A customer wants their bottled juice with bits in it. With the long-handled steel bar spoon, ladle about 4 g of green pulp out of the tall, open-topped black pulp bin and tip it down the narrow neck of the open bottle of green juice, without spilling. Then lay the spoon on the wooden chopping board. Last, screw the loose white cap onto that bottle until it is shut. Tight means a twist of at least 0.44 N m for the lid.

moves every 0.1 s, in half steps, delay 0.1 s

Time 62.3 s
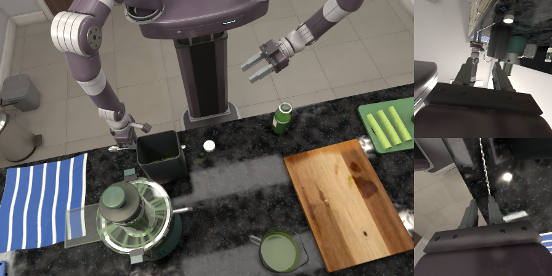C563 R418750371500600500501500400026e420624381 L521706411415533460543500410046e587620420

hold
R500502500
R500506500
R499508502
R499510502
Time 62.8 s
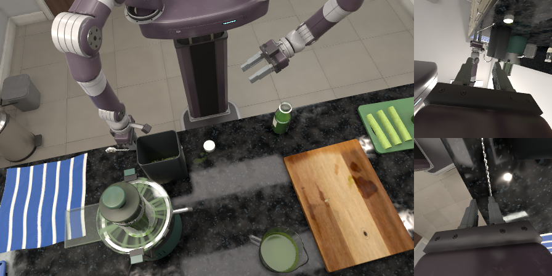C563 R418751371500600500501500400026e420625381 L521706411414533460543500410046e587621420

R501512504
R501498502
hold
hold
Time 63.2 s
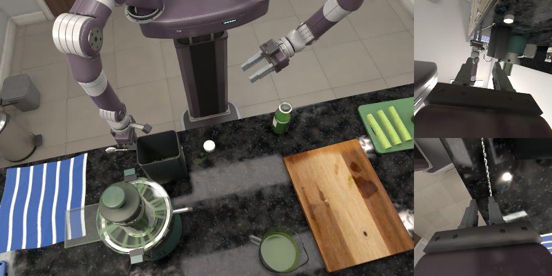C563 R418751372500600500501500400026e420626380 L521706411414533460543500410046e587621420

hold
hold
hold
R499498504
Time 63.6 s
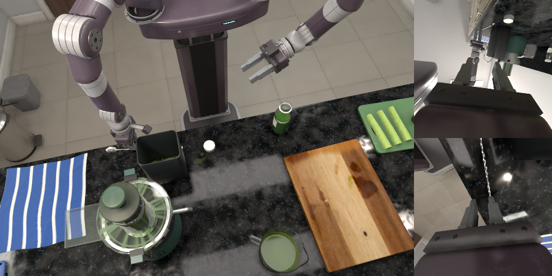C563 R418751371500600500501500400026e420626380 L521706411414533460543500410046e587621420

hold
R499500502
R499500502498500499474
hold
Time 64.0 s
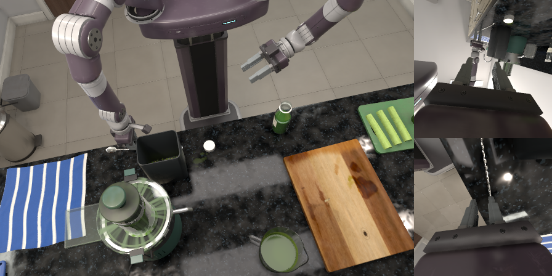C563 R418751371500600500501500400026e420626380 L521706411414533460543500410046e587620420

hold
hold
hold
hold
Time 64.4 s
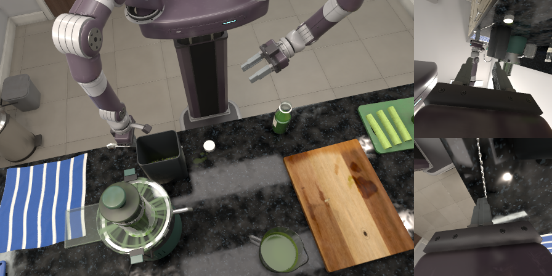C563 R418752371500600500501500400000e420626381 L521706411414533460543500410046e587621420

R499494502
R499488502500502500526
R496486501
R490490497500502500500
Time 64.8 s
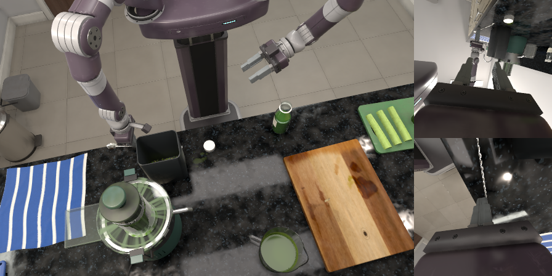C563 R418750371500600500500500400014e420625381 L521706411414533460543500410046e587621420

R487494496500504500500
R485498495500506500500
R490502497
R496506501
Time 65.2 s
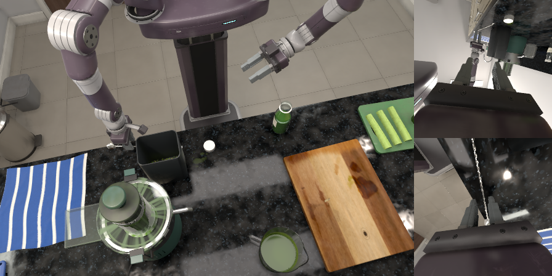C563 R415749370500600500497500400026e418624381 L521706411414533460543500410046e587621420

R499504502
hold
hold
R501502502
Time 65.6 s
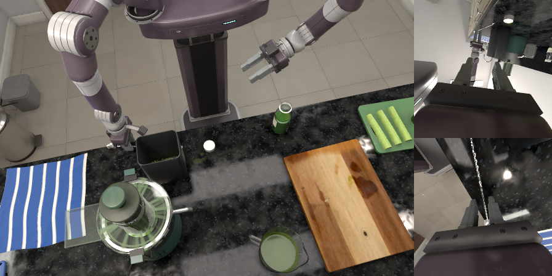C563 R415750370500600500497500400026e418625381 L521706411414533460543500410046e587620420

R499506502
R499510502
R499510502
R501510502
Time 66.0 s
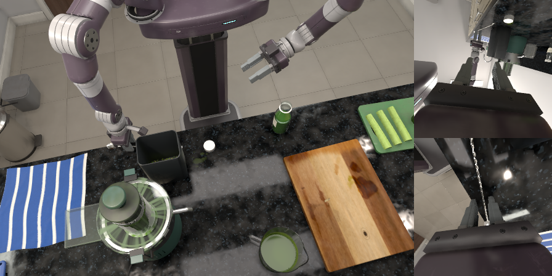C563 R415752370500600500497500400026e417626381 L521706411415533460543500410046e587621420

R501510502
R499512502
R499498502
hold
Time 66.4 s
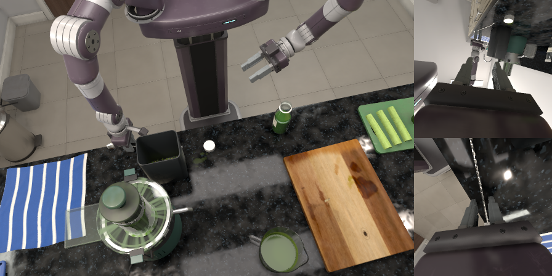C563 R415753370500600500497500400026e417627381 L521706411414533460543500410046e587621420

hold
hold
hold
hold
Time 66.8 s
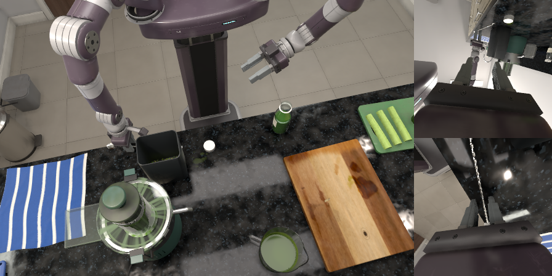C563 R415753370500600500497500400026e418627381 L521706411415533460543500410046e587621420

R499500502
R499500502500500500474
hold
R500500500
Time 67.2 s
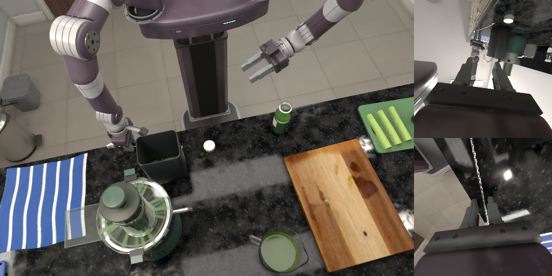C563 R415753370500600500497500400007e417627381 L521706411414533460543500410046e587620420

hold
hold
hold
R500488500
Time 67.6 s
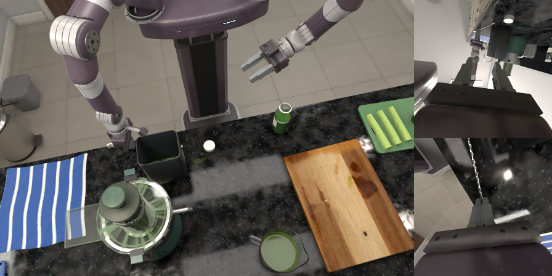C563 R415753370500600500497500400003e417627381 L521706411414533460543500410046e587621420

R502474501
R511454505500498500500
R524438511500494500500
R551434519500488500500
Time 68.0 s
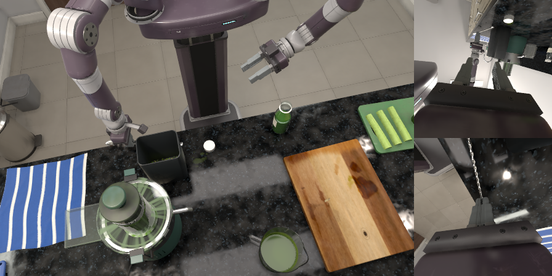C563 R416746370500600500498500400003e418622382 L521706411414533460543500410046e587621420

R574438524500482500500
R586442528500480500500
R586444528502480501500
R586444528502480499500
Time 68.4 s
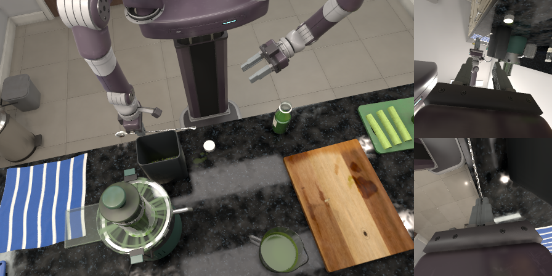C563 R431734375500600499510499401003e430609384 L521706411414533460543500410046e587621420

R586444528502480499500
R586444528500480500500
R584444525500480500500 L498498501
R587444524502478501500 L492498500
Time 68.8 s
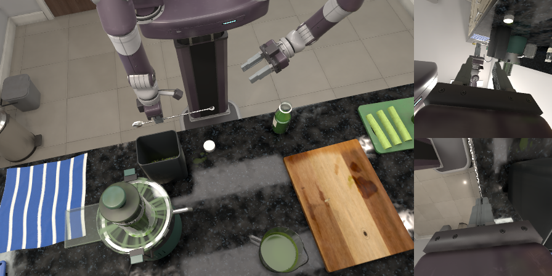C563 R449723381500600499524499403003e446598390 L521706411414533460543500410046e587621420

R585444523502480501500 L481498494
R579446522500482500500 L466498488
R568454523500484500500 L453498482
R549468517501488498500 L446498478
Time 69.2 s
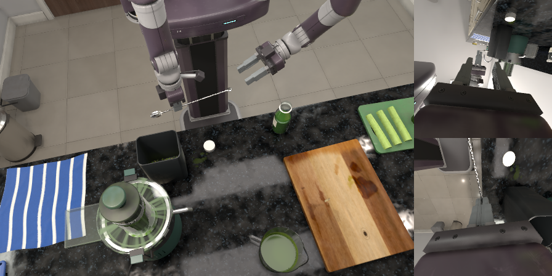C563 R466712386499600499538499407003e459588400 L516706409414533460542500409046e583621416

R530480511501492498500 L448498478
R515490507 L459498483
L472498489
hold
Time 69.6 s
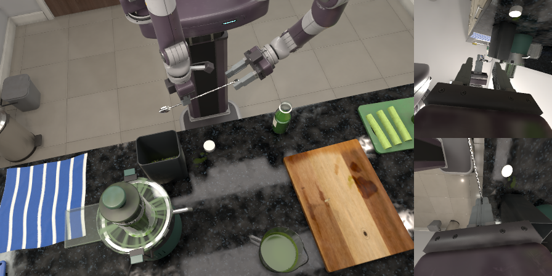C563 R472708388500600499542499409003e463584406 L507706404414533460542500409046e570621408

R499498502 L496498501498500501500
hold
hold
hold
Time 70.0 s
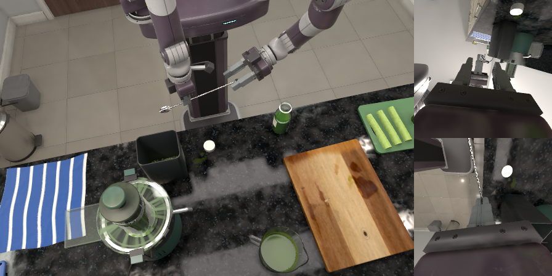C563 R472708388500600499542499409003e463584406 L506706404414532460542500409046e568622406

hold
hold
R498500501 L497498503
hold
R498498501 L498500501
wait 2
L488500498500500500493
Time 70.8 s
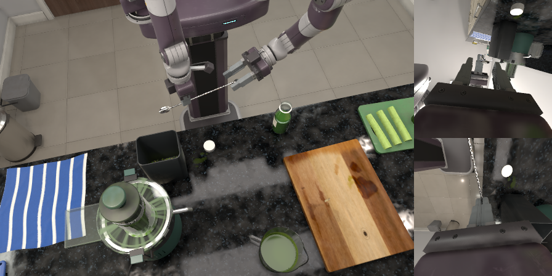C563 R472708388500600499542500409003e463584406 L506706404414532460542500409046e568622406

L476502495500500500483
L462506488
L454508486500500500495
L456506487
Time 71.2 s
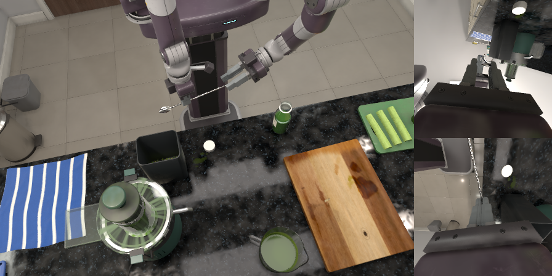C563 R472708388500600499542500409003e463584406 L502707403414532460542500409029e562623403

L469504493
L484502497
hold
hold
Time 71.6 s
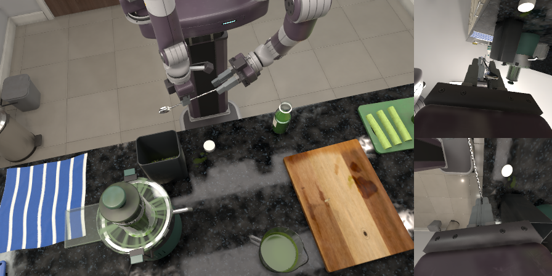C563 R472708388500600499542500409003e463584406 L495708400414532460542500409024e552624399

L499498502498500499476
hold
hold
hold
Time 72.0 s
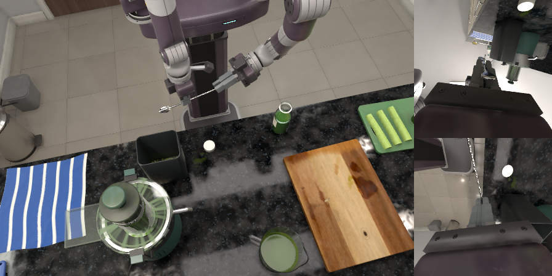C563 R472708388500600500543500410003e463584406 L495708400414532460542499409003e552624399

R500498500500500500500
hold
hold
hold
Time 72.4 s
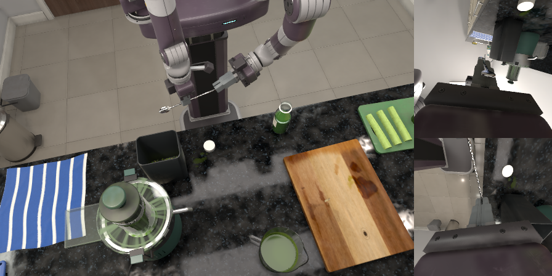C563 R472708388500600500543500410003e463584406 L495708400415532459543499410003e552625399

R499498502498502499523
hold
hold
hold
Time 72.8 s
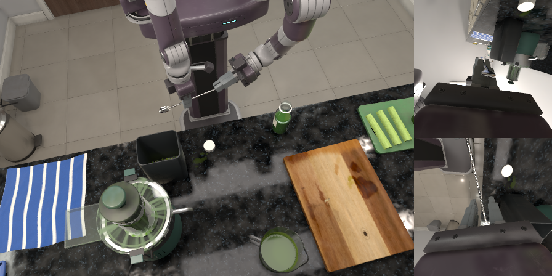C563 R472708388500600499543499409026e463584406 L495708400414532460542499409003e552625399

R499492502
R499482502
R497466497498496499504
R496448486494492498500
R490452472489486497500
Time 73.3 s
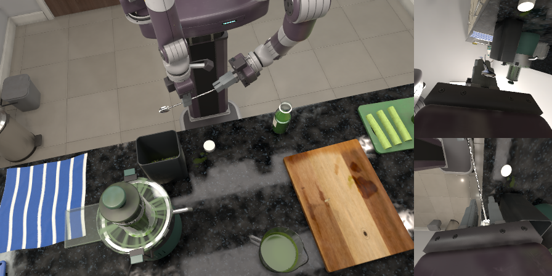C563 R472704387500600499543499410029e462582408 L495708400414532460542499409003e552624399

R484474456483478495500 L499498502
R481494446478472496500
R480500442476472497500
R476500443475472501500
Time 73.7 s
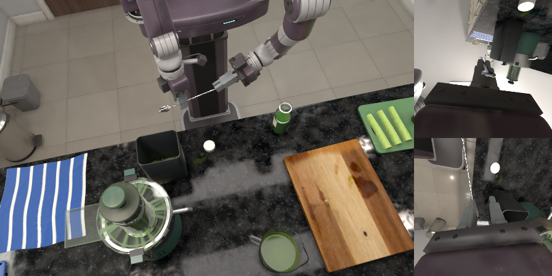C563 R469698379504599488556488418030e456578411 L495708400414532460542499409003e552624399

R472496446474472503503
R469494449474470505500
R465492450473472506500
R461492451474474511500
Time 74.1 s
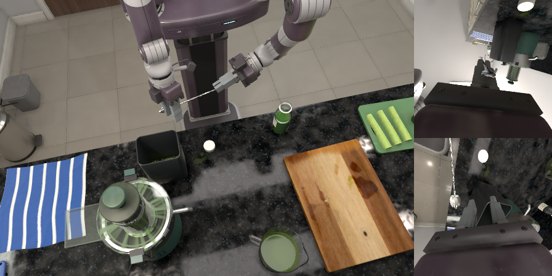C563 R464698367508596472571475435033e452580409 L495708400414532460542499409003e552624399

R458494452473474513500
R457494456475474515500
R455496461475476515500
R458496466478480516500
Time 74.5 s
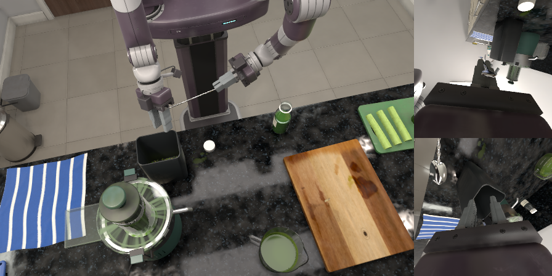C563 R456697357508590457584471455033e447582409 L495708400414532460542499409003e552624399

R462496474481484515500
R467494478483486514500
R470496481485486514503
R470496481483482516500
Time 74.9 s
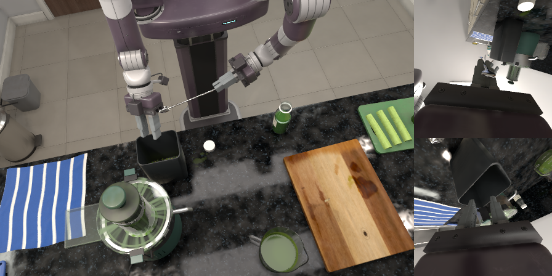C563 R448697350505584445592475470033e443584407 L495708400414532460542499409003e552624399

R469498478480476517500
R469498478478474516500
R472498481479474515500
R477498485477474514500
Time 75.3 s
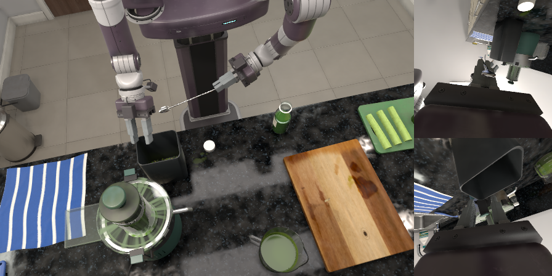C563 R442697345505576436598483488036e439587404 L495708400414532460542499409003e552624399

R480500490477472514500
R481502494477474514500
R484502497478476512500
R489504501481480509500
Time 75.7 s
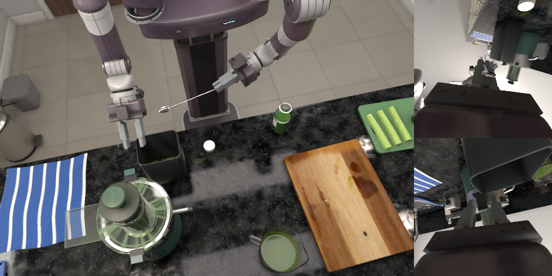C563 R437697342512566426599493510036e432592402 L495708400414532460542499409003e552624399

R493502502486486506500
hold
hold
hold
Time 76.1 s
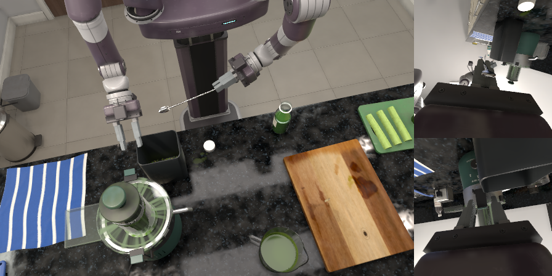C563 R435698342517559421598500520036e428596400 L495708400414533460542499409003e552624399

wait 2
R501498502
hold
R503498505
hold
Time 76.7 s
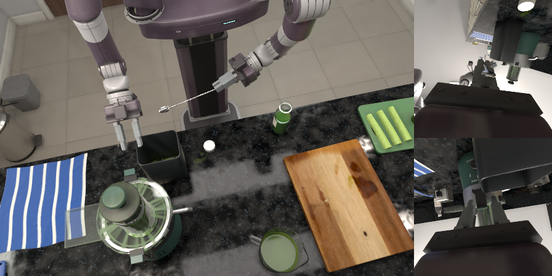C563 R436698342517559421598500520036e428596400 L495708400414532460542499409003e552624399

R501498502
hold
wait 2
R499500502
R499510504
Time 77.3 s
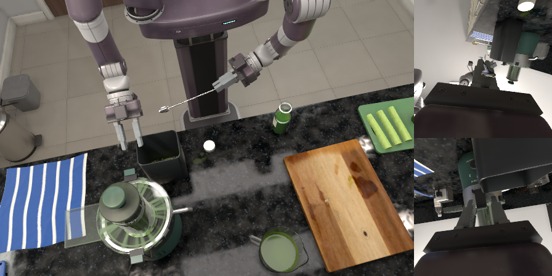C563 R436698342517559421598500520036e428596400 L495708400414532460542499409003e552624399

R501522504500500500497
R501538502
R502546501499498502497
R501542502
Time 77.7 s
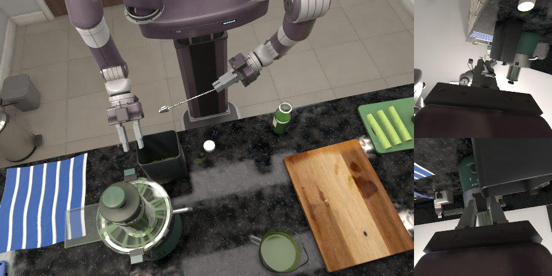C563 R436703342517559421598499520033e427601398 L495708400414532460542499409003e552624399

R499530504500500500500
R499514504
R501504504
hold
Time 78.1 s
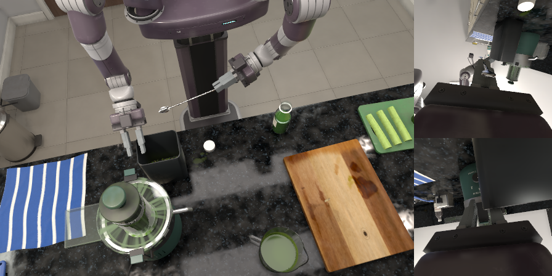C563 R436710342517559421598500521030e426607394 L495708400414533460542499409003e552624399

R501498502500500500470
hold
hold
hold
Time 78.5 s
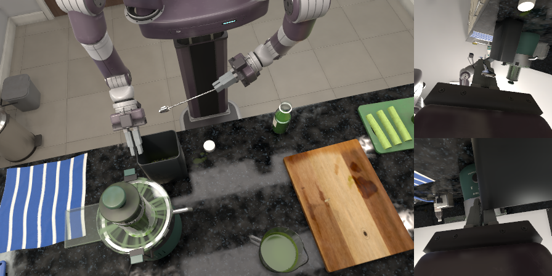C563 R436710342517559421598500521007e427608394 L495708400414532460542499409003e552624399

hold
hold
hold
hold
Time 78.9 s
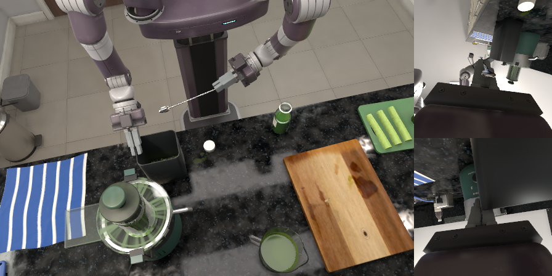C563 R436710342517559421598500521007e427607394 L495708400414532460542499409003e552624399

R501484502 L511494503502498501500
R503468505 L528486504502496499500
R515450513496496505500 L552472507504492495500
R532438524493494510500 L574462512505490491500
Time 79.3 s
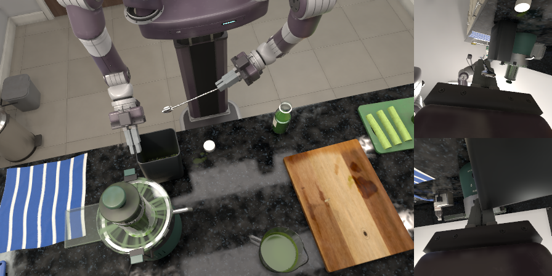C563 R436706343517559421598500521007e427605396 L499706400415534459544500410003e555623401

R552436535489490516500 L590456513505488491500
R568444539488488519500 L600452514507486492500
R575450535487488521500 L603450512507486490500
R575450527487488521500 L601448512507486490500e541406600
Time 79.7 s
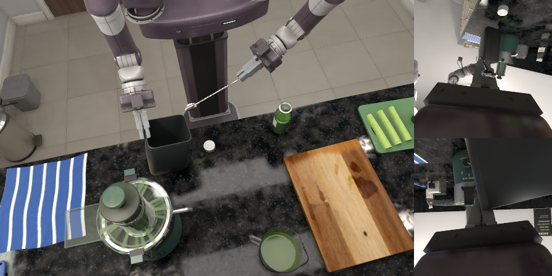C563 R447694349515556418595514527007e436595403 L517697402422541452553501415003e572608414

R578454519487488521500 L597448510507486490500e520412600
R578456513487490523500 L597448510507486490500e505420593
R580456505484492525500 L597450510507486490500
R584456500484492525500 L599450511507486490500
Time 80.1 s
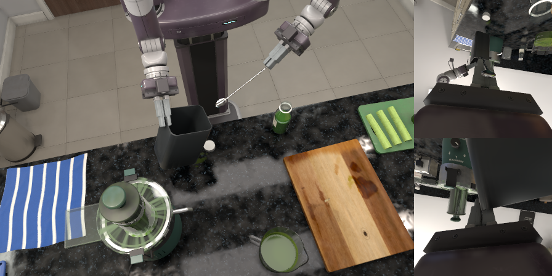C563 R464685353512550414589533532007e452589411 L538686404431549447561500421003e577590434

R585456496484492525500 L593452509507488490500
R583458496486492525500 L581456508507488492500
R581460495486492525500 L558466507504492493500
R583462494484492526500 L536478505501494496500
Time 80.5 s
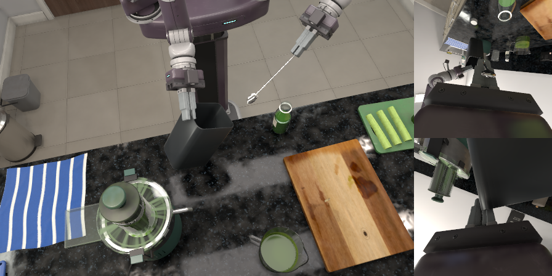C563 R482676352508543410579552532007e465586418 L557677406439556444568500427003e574579448

R583462494481492528500 L516490503501498498500
R581464493483492530500 L504496501
R579468495482490532500
R572474497482490532500
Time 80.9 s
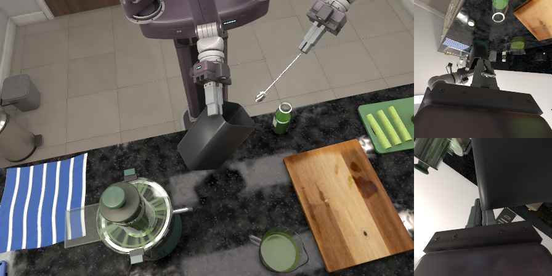C563 R500669351505534406564571529007e476586422 L561676406441558444569500427003e573577451

R560480503482490532500
R548488508482488532500
R531500516484486533500
R516508522484486533500
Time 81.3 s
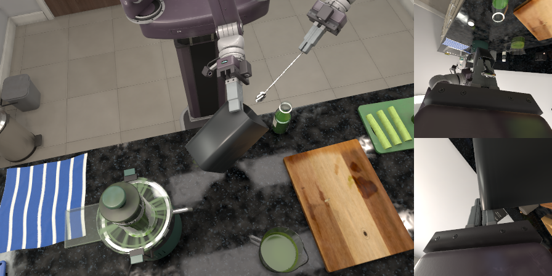C563 R513666351506523403543587523007e485590423 L561676406441558444569500427003e573577451

R500520529484486533500
R488526532482486532500
R486524527486490525500
R485518521490492518500
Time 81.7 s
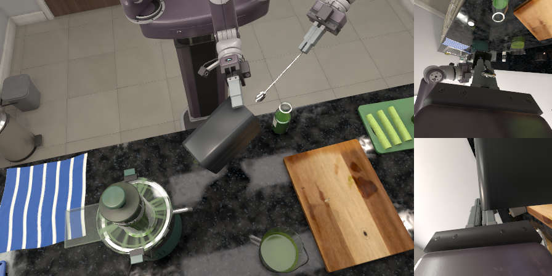C563 R513671357511513402520597515007e490597423 L561676406441558444569500427003e573577451

R490510514
hold
R497498503498500501500
hold
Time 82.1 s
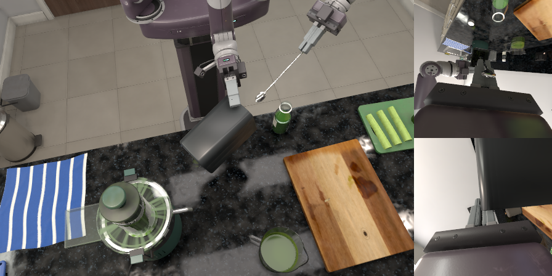C563 R511673359513511402514598513007e492600423 L561676406441558444569500427003e573577451

hold
hold
hold
R496496501
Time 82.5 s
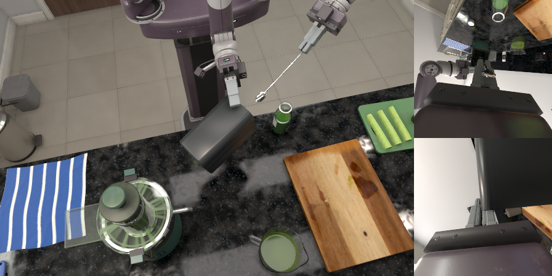C563 R511673359513511401514598513007e492600423 L561676406441558444569500427003e573577451

L495496503
R496498501
hold
hold
